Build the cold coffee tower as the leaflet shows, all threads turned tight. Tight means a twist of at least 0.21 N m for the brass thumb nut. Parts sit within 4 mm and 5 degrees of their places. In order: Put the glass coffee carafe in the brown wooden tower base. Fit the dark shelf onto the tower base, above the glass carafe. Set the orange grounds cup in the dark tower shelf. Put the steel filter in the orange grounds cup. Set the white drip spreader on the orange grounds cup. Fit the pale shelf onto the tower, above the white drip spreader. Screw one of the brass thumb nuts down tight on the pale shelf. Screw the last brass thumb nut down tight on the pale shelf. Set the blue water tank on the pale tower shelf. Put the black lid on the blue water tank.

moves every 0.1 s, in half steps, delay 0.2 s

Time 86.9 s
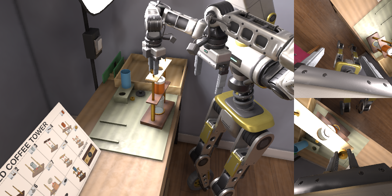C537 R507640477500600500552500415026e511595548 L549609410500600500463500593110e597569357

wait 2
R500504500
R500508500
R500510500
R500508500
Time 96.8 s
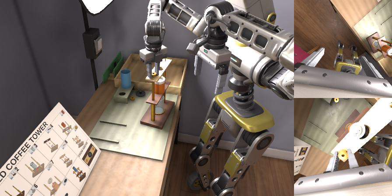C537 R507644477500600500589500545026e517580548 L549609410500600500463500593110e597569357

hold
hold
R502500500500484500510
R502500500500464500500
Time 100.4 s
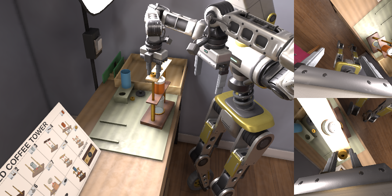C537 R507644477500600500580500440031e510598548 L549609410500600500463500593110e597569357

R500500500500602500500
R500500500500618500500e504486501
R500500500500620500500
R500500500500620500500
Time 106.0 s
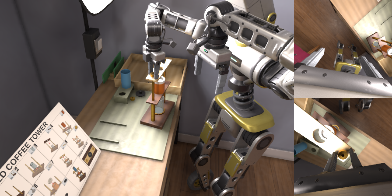C537 R507644477500600500567500426036e510598549 L549609410500600500463500593110e597569357

hold
R500500500500500500500
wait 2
R500500500500516500463
R500500500500536500500
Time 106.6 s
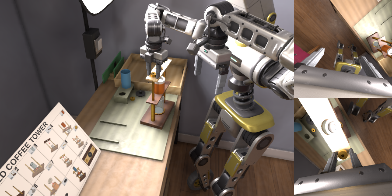C537 R507644477500600500582500442036e510598549 L549609410500600500463500593110e597569357

R500500500500572500500
R500500500500602500500e504488501
R500500500500618500500
R500500500500622500500
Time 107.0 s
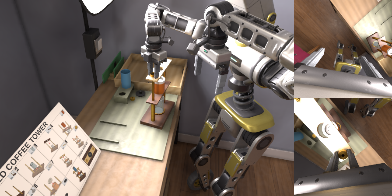C537 R507644477500600500562500422027e510598549 L549609410500600500463500593110e597569357

R500502500500622500500e504486501
R500502500500620500500
R500502500500620500500
R500502500500622500500
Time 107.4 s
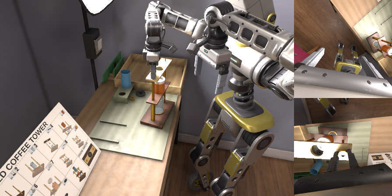C537 R507644477500600500468500405027e511594549 L549609410500600500463500593110e597569358

R500502500500622500500e504484499
R500502500500622500500
R500502500500620500500
R500502502500620500500e506486499
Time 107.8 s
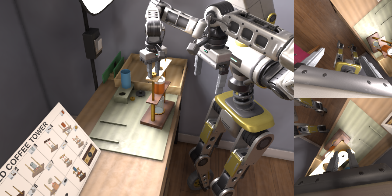C537 R507644477500600500411500455027e512592549 L549609410500600500463500593110e597569357

R500500502500622500500
R500500502502622500500
R500500500502622500500e504486497
R502500500500620500500
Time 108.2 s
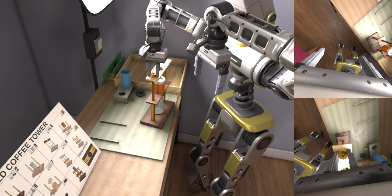C537 R507644477500600499414500551027e513589549 L549609409500600500463500593110e597569357

R502500500500620500500e508480497
R502500500502622500500
R502500500502622500500
R502500500502620500500
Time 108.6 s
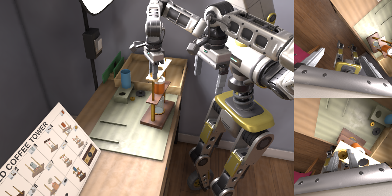C537 R507644477500600499486500599027e515585549 L549609410500600500463500593110e597569357

R502500500502620500500e508478497
R502500500502622500500
R502500500502622500500
R502500500500612500500
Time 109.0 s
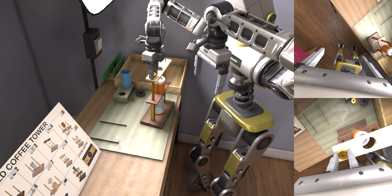C537 R507644477500600500568501573027e516581548 L549609410500600500463500593110e597569357

R502500500500570500500e508484497
R502500500500526500500
hold
hold
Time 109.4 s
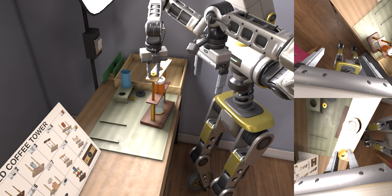C537 R507644477500600500599500517027e517578548 L549609410500600500463500593110e597569357

R500500500500486500510
R500500500500464500500
R500500500500428500500
R500500500500396500500
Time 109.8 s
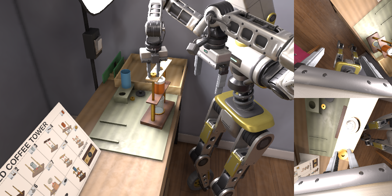C537 R507644477500600500597500523037e517579548 L549609410500600500463500593110e597569357

R500500500500382500500
R500500500500380500500e494514501
R500500500500380500500
R500500500500380500500
